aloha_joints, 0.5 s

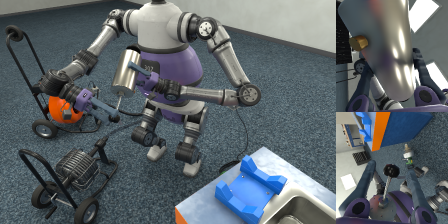R joints 68 -4 -44 47 -90 87 40, 567 102 136, -27 74 -61, -12 -66 -74, 76. L joints 19 45 -58 130 -114 -27 88, 382 47 216, 51 -69 52, 13 66 74, 91. Torso joints 144. Camera 955 587 575, -68 -43 -59, -50 87 -5
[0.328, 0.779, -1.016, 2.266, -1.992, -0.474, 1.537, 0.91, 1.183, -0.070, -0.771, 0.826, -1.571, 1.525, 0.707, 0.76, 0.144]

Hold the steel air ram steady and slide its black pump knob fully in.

[0.331, 0.775, -1.010, 2.271, -1.988, -0.467, 1.529, 0.81, 1.163, -0.093, -0.788, 0.823, -1.583, 1.491, 0.705, 0.76, 0.144]
